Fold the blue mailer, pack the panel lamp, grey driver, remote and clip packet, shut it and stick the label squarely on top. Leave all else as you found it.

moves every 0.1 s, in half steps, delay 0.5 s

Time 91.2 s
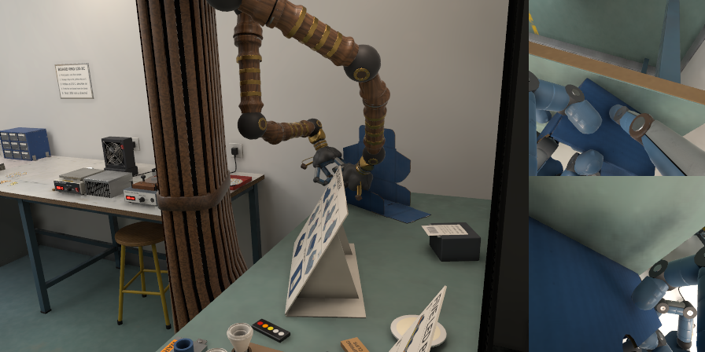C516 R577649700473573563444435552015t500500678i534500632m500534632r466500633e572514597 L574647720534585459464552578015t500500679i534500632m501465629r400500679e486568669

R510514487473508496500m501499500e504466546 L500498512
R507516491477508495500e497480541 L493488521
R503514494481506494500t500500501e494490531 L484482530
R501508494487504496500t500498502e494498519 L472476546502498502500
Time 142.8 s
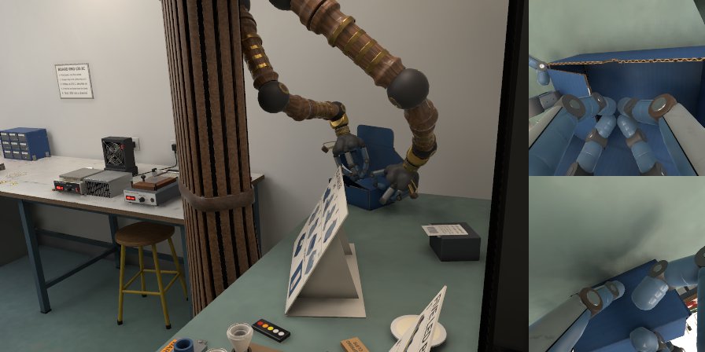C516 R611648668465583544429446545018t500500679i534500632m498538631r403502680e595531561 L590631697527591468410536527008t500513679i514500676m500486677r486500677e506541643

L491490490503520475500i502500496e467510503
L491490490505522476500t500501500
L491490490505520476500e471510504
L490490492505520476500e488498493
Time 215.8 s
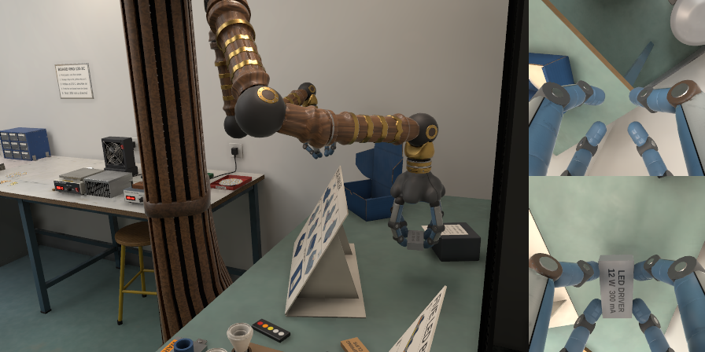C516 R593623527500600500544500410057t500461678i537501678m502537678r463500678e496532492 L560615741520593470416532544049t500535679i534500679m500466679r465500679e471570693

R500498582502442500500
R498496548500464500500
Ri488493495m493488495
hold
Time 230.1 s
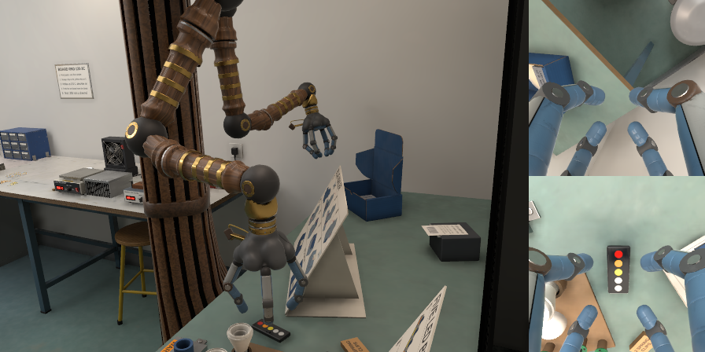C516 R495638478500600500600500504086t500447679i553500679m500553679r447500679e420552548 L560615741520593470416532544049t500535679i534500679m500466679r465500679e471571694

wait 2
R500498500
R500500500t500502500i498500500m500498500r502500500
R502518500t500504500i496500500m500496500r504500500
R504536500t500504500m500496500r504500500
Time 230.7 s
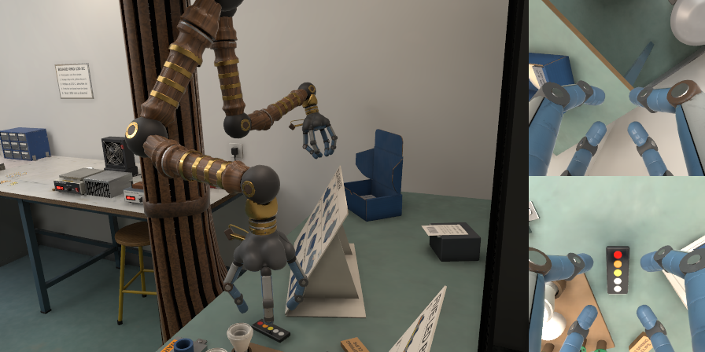C516 R495639478500600500600500504086t500447679i553500679m500553679r447500679e420552548 L560615741520593470416532544049t500535679i534500679m500466679r465500679e471571693

R504542500t500504500i496500500m500496500r504500500
R500540500t500501500i499500500m500499500r501500500
R498538500t500504499i494500499m500494499r506500499
R498534500t500499500i500501500m499500500r500499500
R498520502t500503499i495500499m500495499r505500499
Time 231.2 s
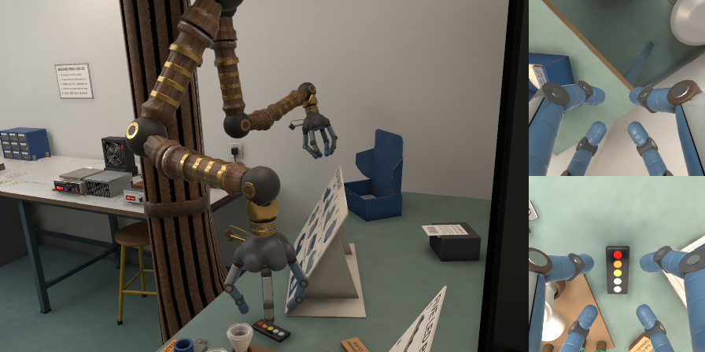C516 R495640478500600500600500504082t500449679i551500678m500551679r449500679e421553548 L560615741520593470416532544049t500535679i534500679m500466679r465500679e471571693

R498506502t500500501i500500501m500500501r499500501
Rt500502500i497500500m500497500r503500500
Rt500505499i492500498m500492498r509500498
Rt500501500i499500500m500499500r501500500
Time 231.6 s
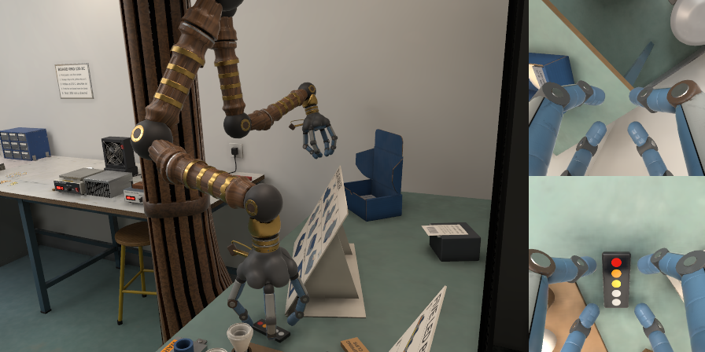C516 R496650478500600501600500504075t500453678i548500678m500548678r453500678e424554548 L560615741520593470416532544049t500535679i534500679m500466679r465500679e471571693

Rt500506501i495500501m500495501r504500501
Rt500509501i492500502m500492502r507500502
Rt500511501i490500501m500490501r510500501
Rt500500499i499500499m500499499r501500499
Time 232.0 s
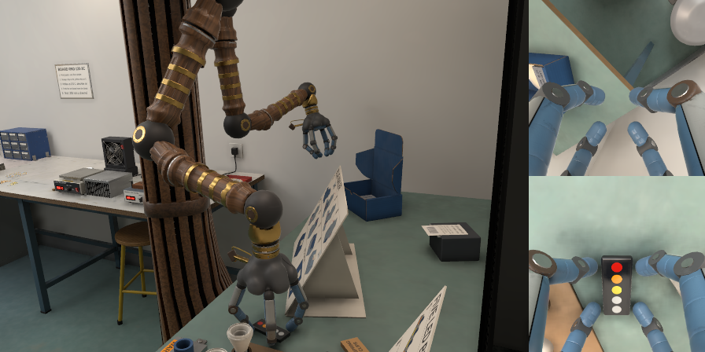C516 R496652477500600500600500504071t500454679i545500678m500545678r455500678e424555548 L560615741520593470416532544049t500535679i534500679m500466679r465500679e471571693

Rt500502498i495500497m500496497r504501497
Rt500505496i491499495m500491495r508501495
Rt500507497i489499496m499490496r510501496
hold
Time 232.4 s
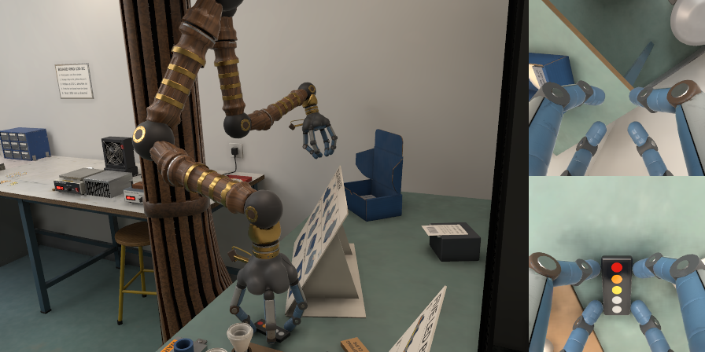C516 R496652478500600500600500504059t500461679i539500679m500539679r460500679e424555548 L560615741520593470416532544049t500535679i534500679m500466679r465500679e471571693

Rt500505498
Rr508502497
Ri491497497
hold
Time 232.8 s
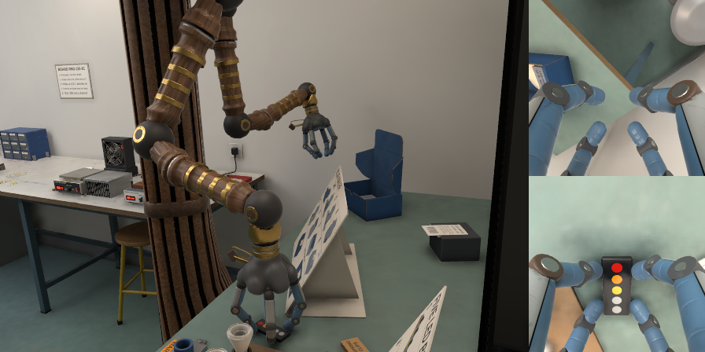C516 R496652478500600500600500504055t500462678i538501678m501537678r462499678e424555548 L560615741520593470416532544049t500535679i534500679m500466679r465500679e471571693

hold
R498480500
R498458500
R498436502
R494422504
R475414516i492496496m497492497r508503497
R457416535
R453428559
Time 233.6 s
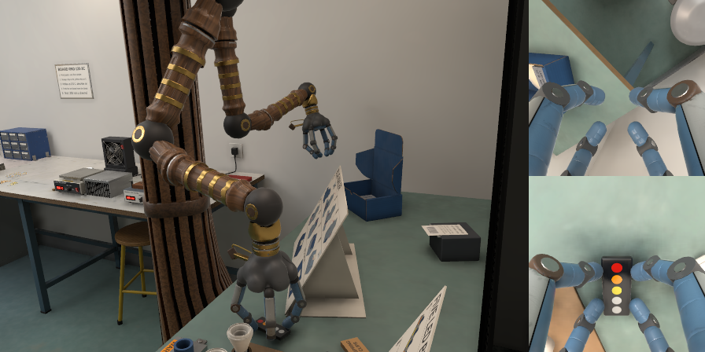C516 R496649477500600500600500504054t500463678i536501678m501536678r463499678e424554548 L560615741520593470416532544049t500535679i534500679m500466679r465500679e471571694

R460444581500498500500
R474462596502494500500
R490474606502490500500
R500480608502488500500
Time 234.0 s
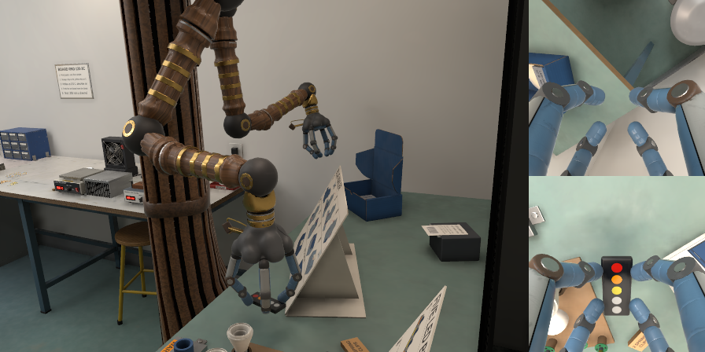C516 R494635479500600500600500504054t500463678i536501678m501536678r463499678e418551549 L560615741520593470416532544049t500535679i534500679m500466679r465500679e471571693

R503484611504486500500i492495497m496492497r508504497
R506488609504484500500
R510490609502482500500
R511492611502482500500
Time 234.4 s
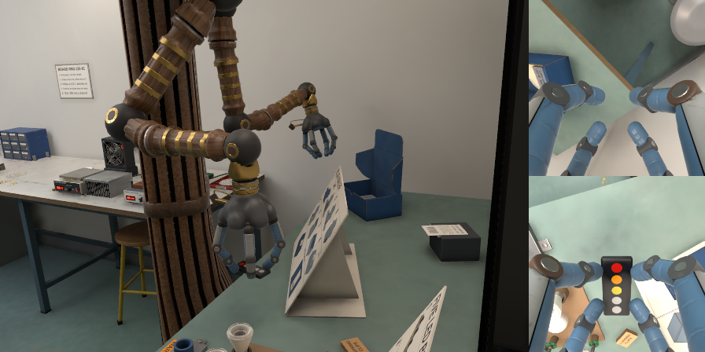C516 R486622498500600499600500507054t500462678i536501677m501536678r463499678e404544559 L560615741520593470416532544049t500535679i534500679m500466679r465500679e471571693

R512492609502482500500
R512492607502482500500
R514492607504482500500
R516494608504482500500
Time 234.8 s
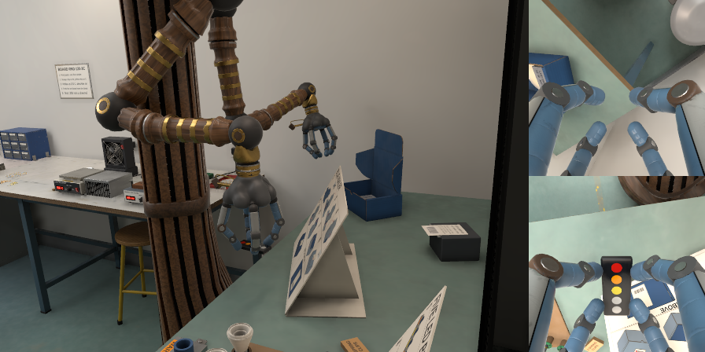C516 R487618521500600499598500518054t500462678i536500678m501536678r463499678e396537567 L560615741520593470416532544049t500535679i534500679m500466679r465500679e471571693

R518494608502482500500
R520494606502482500500
R526494604502482500500t500506498i492494497m495492497
R528496602502480500500e528530498
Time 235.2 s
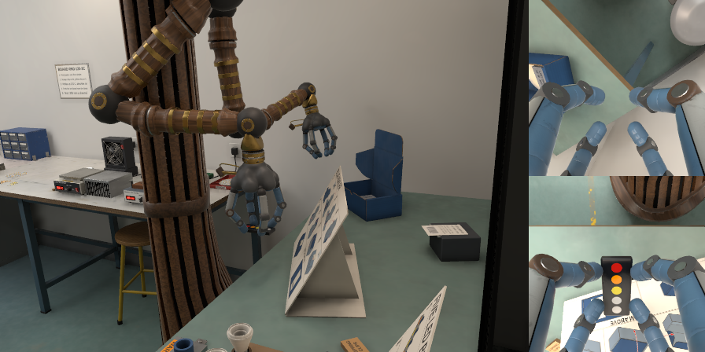C516 R490617542500600499596501529054t500462678i536500678m501536678r463499678e391532570 L560615741520593470416532544049t500535679i534500679m500466679r465500679e471571693

R532496603502480500500e538538501
R536498601502480500500e548548500
R539498591502480500500
R526500554502488500500
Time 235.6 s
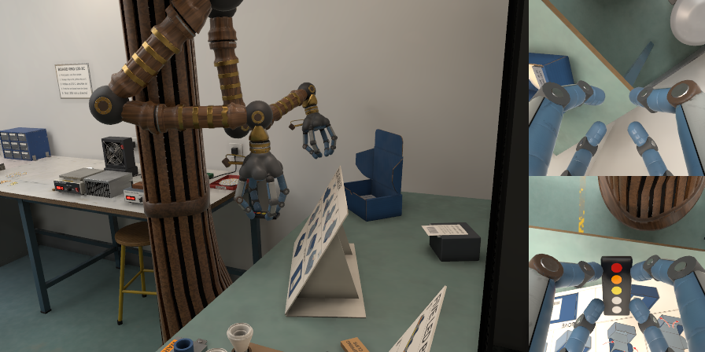C516 R495615569500600499590501544054t500462678i536500678m501536678r463499678e391532570 L560615741520593470416532544049t500535679i534500679m500466679r465500679e471571693

R509500517
hold
hold
hold
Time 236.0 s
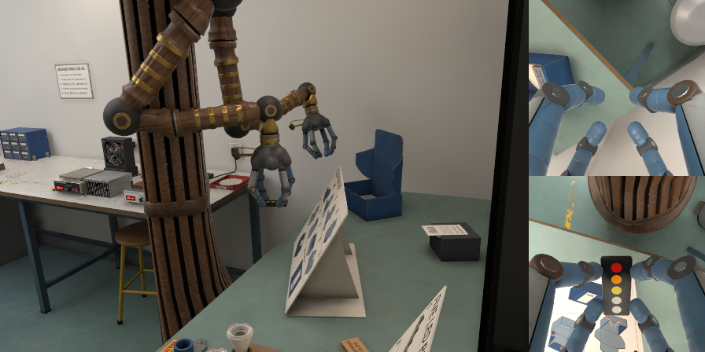C516 R503614592500600499582501557054t500462678i537500678m501536678r463499678e400541569 L560615741520593470416532544049t500535679i534500679m500466679r465500679e471570693

hold
R498500498
hold
Rt500506497i492494497m494493497r508505497
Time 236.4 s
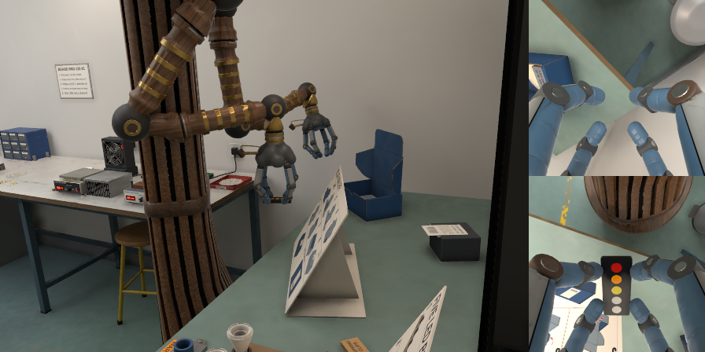C516 R505614596500600499580501560054t500462678i537500678m501536678r463499678e405545569 L560615741520593470416532544049t500535679i534500679m500466679r465500679e471570693

hold
hold
R523502538500490500500
R548504578500482500500
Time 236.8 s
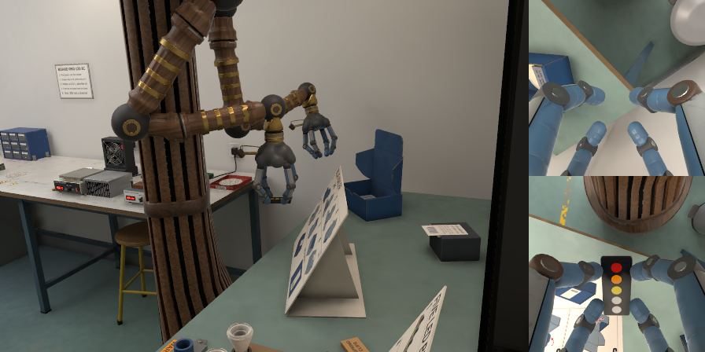C516 R505614596500600500580501560054t500462678i537500678m501536678r463499678e405545569 L560615741520593470416532544049t500535679i534500679m500466679r465500679e471570693

R561504589500480500500
R565506587502480500500
R572506582502482500500
R574506576502482500500
R579506568502484500500
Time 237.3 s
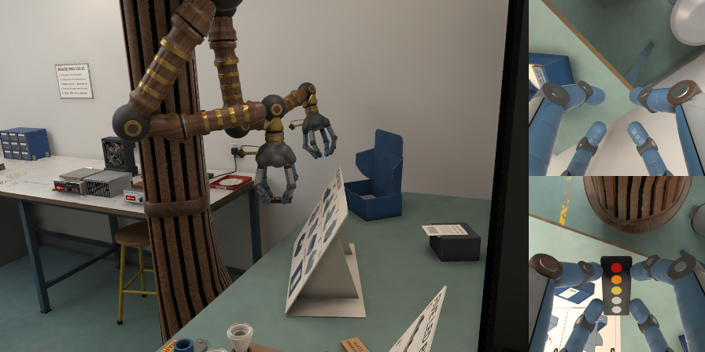C516 R507615599500600500579500562054t500462678i537500678m500536678r463499678e408547570 L560615741520593470416532544049t500535679i534500679m500466679r465500679e471570693

R583508563502486498500
R590508557502486498500
R592506551502488500500
R594506549502488500500
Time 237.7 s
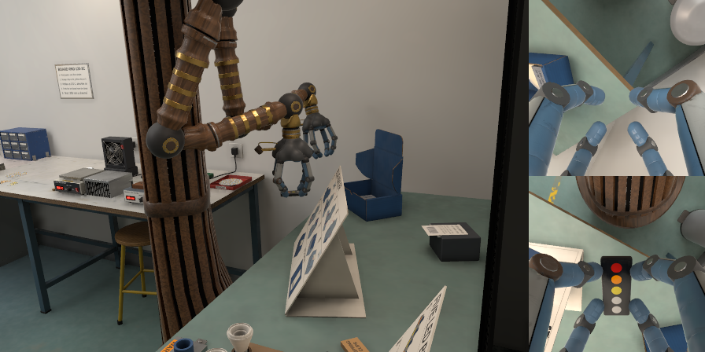C516 R519616616500600499570501572054t500462678i537500678m500536678r463499678e430561573 L560615741520593470416532544049t500535679i534500679m500466679r465500679e471570693

R597506548504490500500
R597506546504490498500
R597508544502490498500
R595510543502492498500
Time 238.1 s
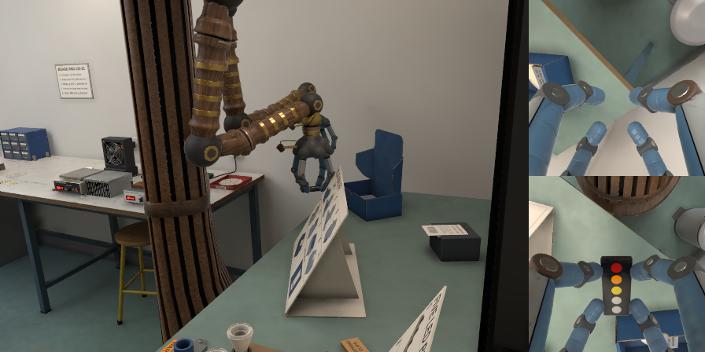C516 R540618633500600499560501580054t500462678i537500678m500536678r463499678e455569577 L560615741520593470416532544049t500535679i534500679m500466679r465500679e471570693

R595512545
R595518545504498500500
R591524543504498500500
R575540538
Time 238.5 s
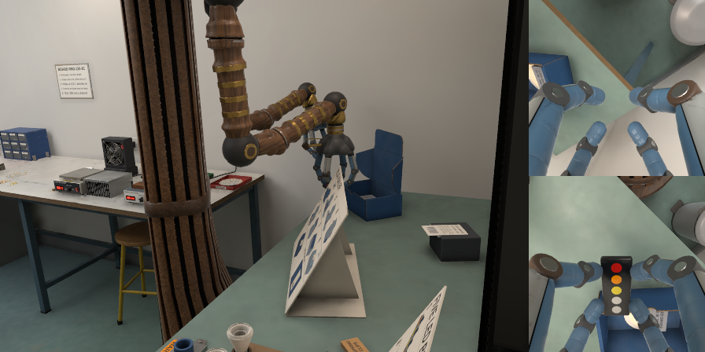C516 R562620644500600499553501585054t500462678i537500678m500536678r463499678e482570581 L560615741520593470416532544049t500535679i534500679m500466679r465500679e471570693

R556556530
R531564518
R512564507
R500556500m493492497r509506496
